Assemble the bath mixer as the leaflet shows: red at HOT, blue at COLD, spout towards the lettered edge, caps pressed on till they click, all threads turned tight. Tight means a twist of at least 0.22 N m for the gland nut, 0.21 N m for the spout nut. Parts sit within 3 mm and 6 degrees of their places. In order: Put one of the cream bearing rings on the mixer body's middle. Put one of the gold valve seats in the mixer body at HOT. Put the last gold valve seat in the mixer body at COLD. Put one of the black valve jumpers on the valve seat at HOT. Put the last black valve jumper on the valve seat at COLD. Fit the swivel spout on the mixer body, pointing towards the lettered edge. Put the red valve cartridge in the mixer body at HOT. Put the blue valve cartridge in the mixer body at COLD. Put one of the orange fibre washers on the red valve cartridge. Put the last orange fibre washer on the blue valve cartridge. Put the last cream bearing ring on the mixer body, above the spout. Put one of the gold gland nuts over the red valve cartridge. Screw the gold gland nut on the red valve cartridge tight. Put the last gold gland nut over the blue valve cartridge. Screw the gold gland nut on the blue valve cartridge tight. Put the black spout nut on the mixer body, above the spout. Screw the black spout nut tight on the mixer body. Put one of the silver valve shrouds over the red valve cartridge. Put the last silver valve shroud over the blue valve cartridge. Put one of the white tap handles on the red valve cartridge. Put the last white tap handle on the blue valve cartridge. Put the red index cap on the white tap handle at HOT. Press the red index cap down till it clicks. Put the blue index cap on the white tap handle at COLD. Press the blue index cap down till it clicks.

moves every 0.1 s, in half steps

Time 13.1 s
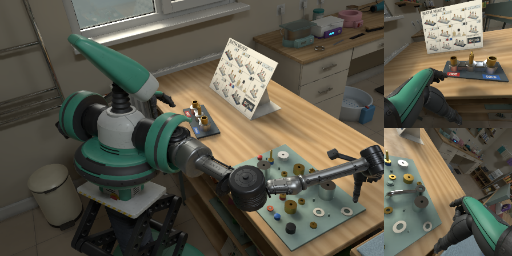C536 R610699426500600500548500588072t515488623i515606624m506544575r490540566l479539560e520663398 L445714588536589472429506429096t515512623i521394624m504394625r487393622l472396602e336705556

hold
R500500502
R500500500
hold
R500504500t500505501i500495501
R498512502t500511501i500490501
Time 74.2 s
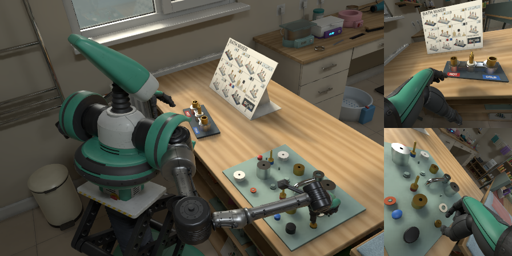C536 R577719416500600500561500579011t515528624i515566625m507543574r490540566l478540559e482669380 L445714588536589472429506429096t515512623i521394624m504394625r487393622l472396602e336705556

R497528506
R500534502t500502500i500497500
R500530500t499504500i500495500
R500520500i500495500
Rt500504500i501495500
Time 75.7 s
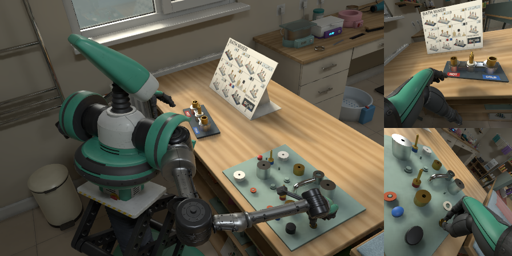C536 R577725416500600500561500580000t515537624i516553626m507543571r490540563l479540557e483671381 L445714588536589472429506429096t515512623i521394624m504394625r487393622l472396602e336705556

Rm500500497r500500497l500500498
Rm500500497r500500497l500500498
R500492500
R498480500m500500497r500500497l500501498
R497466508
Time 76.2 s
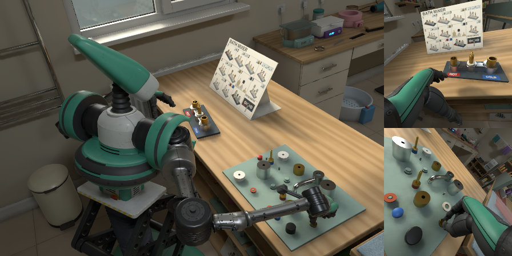C536 R576723416500600500561500580000t515537624i517553626m507543567r490540559l479541554e482670381 L445714588536589472429506429096t515512623i521394624m504394625r487393622l472396602e336705556

R493458521500498498500
R488454543m500501497r500501498l500501498
R481456566500496500500
R474460587500494500500
R470464603500492498500m500501499r499501499l500500499e508488501
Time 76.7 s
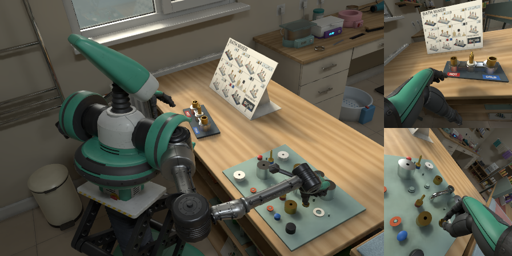C536 R572712431501600500558500582000t515537624i517553626m507544563r490541557l478542552e482666380 L445714588536589472429506429096t515512623i521394624m504394625r487393622l472396602e336705556

R469468607502490498500
R469470609502490498500
R469470607500490498500t502509497r500502499
R467468609501490496500
R467470609503490496500
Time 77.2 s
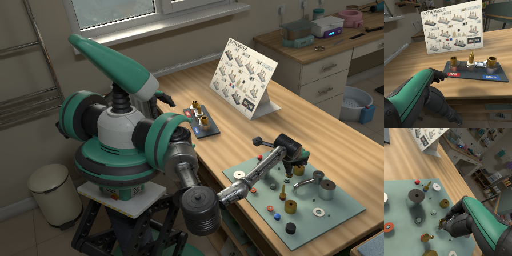C536 R565704458504600500551498586000t515537624i517553626m507545563r490543556l478542551e488662382 L445714588536589472429506429096t515512623i521394624m504394625r487393622l472396602e336705556

R467470609502488498500
R469470607500488498500e564492521
R469470607501488496500e569496528
R467470607503488496500
R461474606501488496500
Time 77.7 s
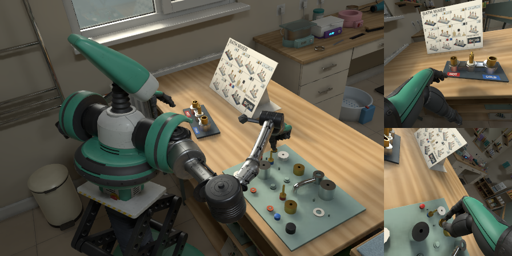C536 R557697485506600501542497591000t515537624i517553626m507545563r490543556l478542551e504659387 L445714588536589472429506429096t515512623i521394624m504394625r487393622l472396602e336705556

R455474605501488496500
R448480602501486496500
R440484599501486496500
R433490594501488496500
R427494589501488496500
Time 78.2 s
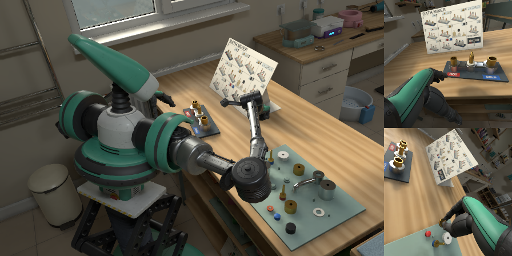C536 R543693510510600501532496595000t515537624i517553626m507545563r490543556l478542551e522658401 L445714588536589472429506429096t515512623i521394624m504394625r487393622l472396602e336705556

R424498586500488498500
R422500586500488498500
R420500586501488496500
R422500586501488496500
R422500584501488496500t503508498e547520617
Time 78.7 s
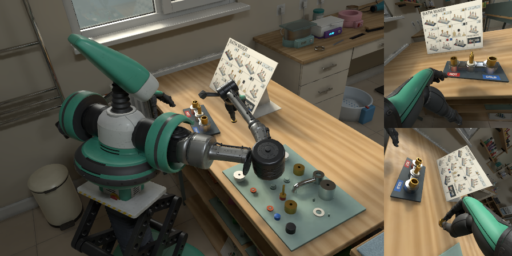C536 R524693532512599502522496598000t515537624i517553626m507545563r490543556l478542551e538663425 L445714588536589472429506429096t515512623i521394624m504394625r487393622l472396602e336705556

R422500584500490498500e536514624
R422498584501490496500e522508632
R422500586500490498500e512510633
R420500586500492498500e500508631
R424504581500492498500e489506622
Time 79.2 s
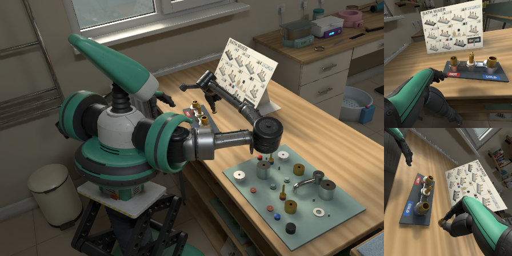C536 R504693553514599502514496599000t517537624i517553626m507545563r490543556l478542551e544666458 L445714588536589472429506429096t515512623i521394624m504394625r487393622l472396602e336705556

R431508575e481504608
R444520559500494498500
R460528543
R477532523
R491532509502498500500
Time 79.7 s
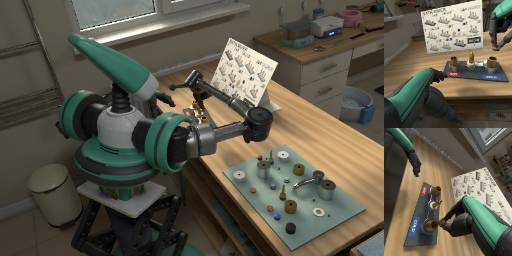C536 R493699565515599502511497599000t517537624i517553626m507545563r490543556l478542551e540668477 L445714588536589472429506429096t515512623i521394624m504394625r487393622l472396602e336705556

R498524502
hold
hold
hold
R500500498
Rt501509497
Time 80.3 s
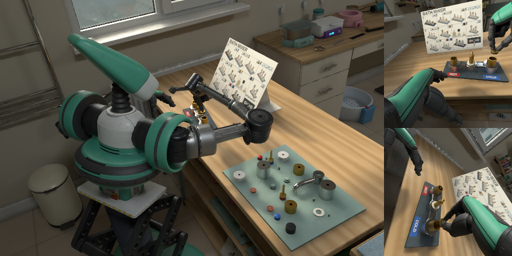C536 R493701565515599503510496599000t517537624i517553626m507545563r490543556l478542551e540669476 L445714588536589472429506429096t515512623i521394624m504394625r487393622l472396602e336705556

R502504500496500501500
R504510503491502505500
R506520503489502507500
R504526501
R502524500
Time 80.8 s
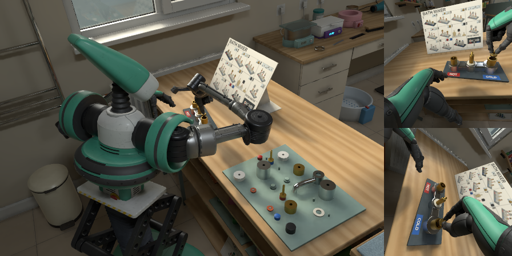C536 R494706566512599497510502599000t516537624i517553626m507545563r490543556l478542551e539671477 L445714588536589472429506429096t515512623i521394624m504394625r487393622l472396602e336705556

R500518498
R500510500
R498506500
R498504500
R498504500
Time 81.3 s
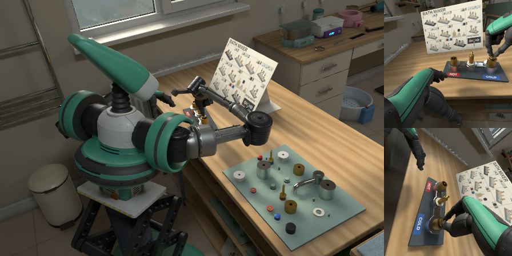C536 R494708566512599497511502599000t516537624i517553626m507545563r490543556l478542551e539672477 L445714588536589472429506429096t515512623i521394624m504394625r487393622l472396602e336705556

R500502500502500502500
R500502498505500505500
R503502496509500509500
R505502495513500512500
R507504495512500514500
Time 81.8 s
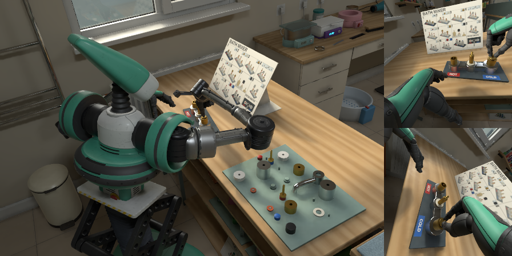C536 R494709565506600504511496599000t516537624i517553626m507545563r490543556l478542551e540673472 L445714588536589472429506429096t515512623i521394624m504394625r487393622l472396602e336705556

R505506495509500511500
R502506498505500507500
hold
hold
hold
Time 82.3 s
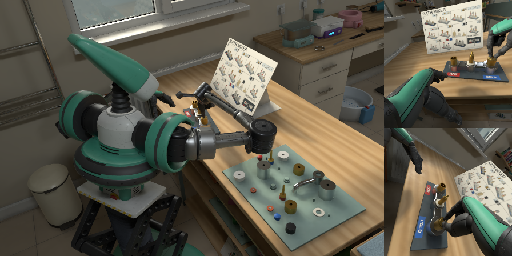C536 R495710565502600507511493599000t516537624i517553626m507545563r490543556l478542551e541675468 L445714588536589472429506429096t515512623i521394624m504394625r487393622l472396602e336705556

R500500498500502500500t500506498i500493497
Rt500502499i500498499
Rt500499500i500501500
R500496500500498500500i501501500
R500480500t500498500i500502500e502486500
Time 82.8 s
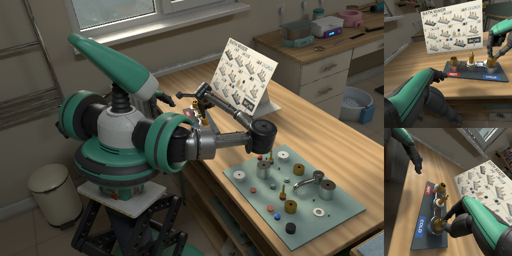C536 R495710565502600507511493599000t516536624i517555626m507545563r490543556l478542551e541675468 L445714588536589472429506429096t515512623i521394624m504394625r487393622l472396602e336705556

R500464500t500498500i500502500
R500468500t500494500i499507500m500500502r500499501l500499501
Rt500492500i499510500r500499502l500500503
Rt500495500m500499507r500498506l500499504
Ri499504500m500497506r500499504l501497504
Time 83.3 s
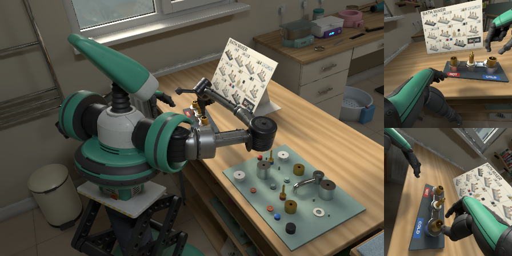C536 R495705565502600507511493599011t516528624i516565626m507544567r490541560l478541554e541672469 L445714588536589472429506429096t515512623i521394624m504394625r487393622l472396602e336705556

Rt499500500m500499507r500499506l501498505
Rt499499500i499502500r500499504l501499503
Rt499491502i500512502m499500512
Rt500476502i503525502m498513535r500500502l500500501
Rt500468500i506532499m497536549
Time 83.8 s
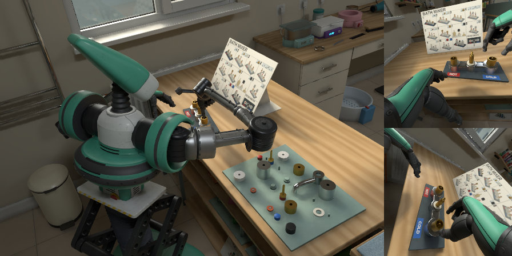C536 R495705565502600507511493599037t515513627i517584628m505547596r490540565l478539558e541672469 L445714588536589472429506429096t515512623i521394624m504394625r487393622l472396602e336705556

Rt501469497i506526497m500555540r500500502l500500501
Ri506516496m502550518l501500501
Rm502528502
Rt500497499m501513499
hold
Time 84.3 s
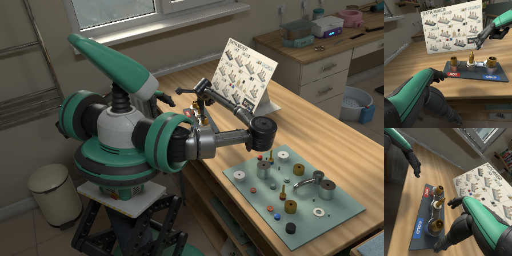C536 R495705565502600507511493599096t515488623i524605624m506605625r490540566l479539559e541672469 L445714588536589472429506429096t515512623i521394624m504394625r487393622l472396602e336705556

R503490496t500505501i500490501m500493500
R510476489t500511501i500484501m500488500
R526468473500502500500t500515501i500485501m500488500
R546470456500504500500t499513500i500487500m500488500
R563482438500504500500t499512500i500488500m500488500
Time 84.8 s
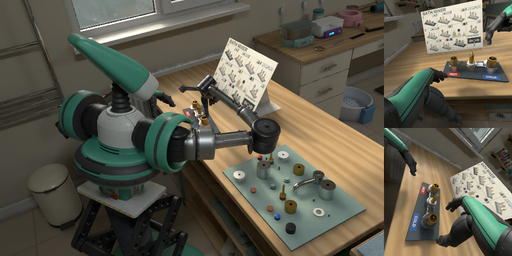C536 R501700559502600507512493599068t515504624i524585625m506589625r490540566l479539559e543670462 L445714589536589472429506429096t515512623i521394624m504394625r487393622l472396602e336705556

R574494427498504500500t500511500i500495500m500488500
R581502420498506500500t500506500i500496500m500495500
R583506421498508502500t500504500m500496500
R581506420498508502500t500501500m500499500
R581506420498508502500t500506500i500496500m500496500r500500498l500500498
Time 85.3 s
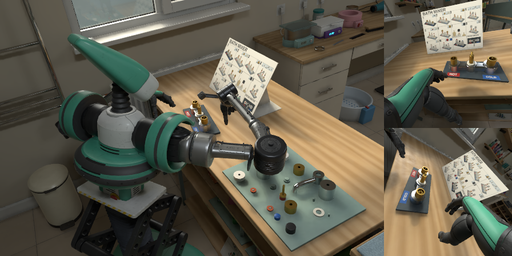C536 R521700539501600506518494598052t515513624i524580625m506580625r490540566l479539559e541666434 L445714588536589472429506429096t515512623i521394624m504394625r487393622l472396602e336705556

R581504420498508500500t500501500i500499500m500499500r500500499l500500501
R581506420496508499500t500505500i500498500m500497500r500500499l500500499
R581506420496508501500t500499500i500502500m500501500r500500501l500500501
R583506421498508502500e452480425
R584506419498508502500e451486433
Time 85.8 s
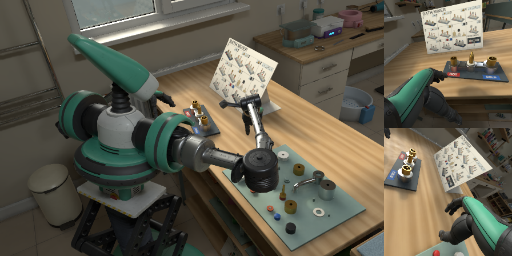C536 R542702519501600504525496597049t515515624i524579625m506579625r490540566l479539559e530659411 L445714588536589472429506429096t515512623i521394624m504394625r487393622l472396602e336705556

R583504421498508500500
R583506421496510499500
R581506420498510500500
R581506420498508502500
R584506419498508502500e473498476
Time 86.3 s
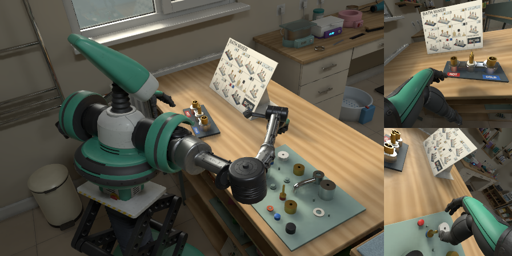C536 R562703499500600503531497595049t515515624i524579625m506579625r490540566l479539559e520656399 L445714588536589472429506429096t515512623i521394624m504394625r487393622l472396602e336705556

R583506421496508499500e480506481
R583506421496508499500
R581504420498508500500
R582506418498508500500
R581508422498506500500
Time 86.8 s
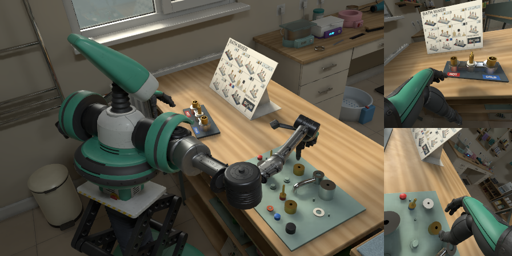C536 R583705478500600501538499593050t515515624i524580625m506579625r490540566l479539559e516657396 L445714588536589472429506429096t515512623i521394624m504394625r487393622l472396602e336705556

R579514426498506500500
R565524436
R547534452498504500500
R528538472
R514538488
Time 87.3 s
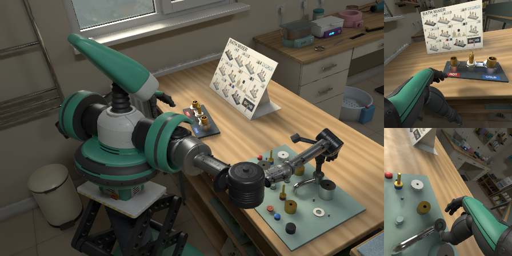C536 R595713466500600500540500591050t515515624i524580625m506579625r490540566l479539559e518658397 L445714588536589472429506429096t515512623i521394624m504394625r487393622l472396602e336705556

R503528496
hold
R498502500
hold
hold
R500508498
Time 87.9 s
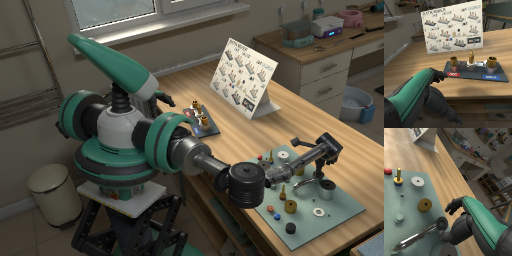C536 R595715466500600500540500591050t515515624i524580625m506579625r490540566l479539559e518658397 L445714588536589472429506429096t515512623i521394624m504394625r487393622l472396602e336705556

R500516498
R500526498
R500530498t500503500i500497500m500497500
R500526500t500505500i500495500m500495500
R500516500t500505500
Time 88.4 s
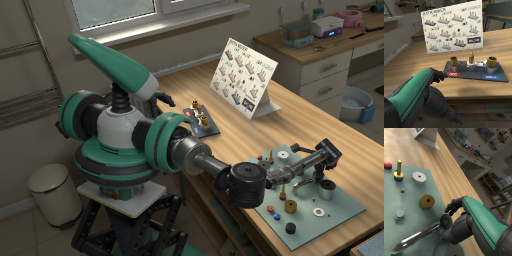C536 R596722465500600500540500591043t515518624i524576625m506576625r490540566l479539559e519659398 L445714588536589472429506429096t515512623i521394624m504394625r487393622l472396602e336705556

R500506500500502500500t500504500i500495500m500495500
Rt500504500i500495500m500495500
Rt500504500i500495500m500495500
Rt500499500i500495500m500495500
Rt500499500i500495500m500498500
Rt500506499i499498500m500498499
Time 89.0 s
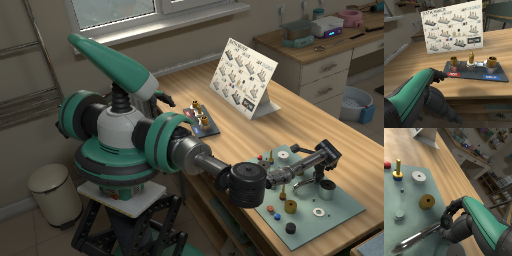C536 R596722466500600500541500591035t515519625i524569626m506570626r490540566l479539559e519659398 L445714588536589472429506429096t515512623i521394624m504394625r487393622l472396602e336705556

R498500500t501518496i499495498m500494497r500500498l500500498
R498500500500498500500t502528492i498490497m500489496r500500497l501500497
Rt503529491i499487496m500487495
Rm500486495r500500497l501501497
Ri498486496r500500497
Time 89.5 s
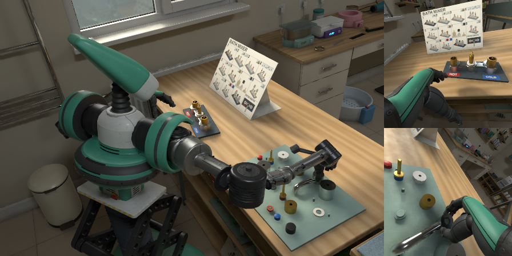C536 R595722465500600500541500591030t515524624i524568625m506569625r490540562l479540556e519659398 L445714588536589472429506429096t515512623i521394624m504394625r487393622l472396602e336705556

Rl500500498
Rr500500497l500500498
R500494500
R500488500r500501497l500501498
R500478500
R500468500
